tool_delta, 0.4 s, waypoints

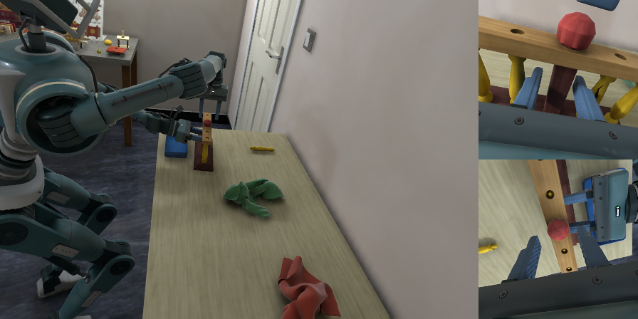R -29 516 1075, -1 100 0, -100 -1 -9, 50. L -25 614 1077, 98 17 9, 9 0 -100, 42. Base. Camera 696, 9 54 84, 98 -17 0

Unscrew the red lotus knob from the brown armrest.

R500500500500500498500 L500500500500500500458 B500500500
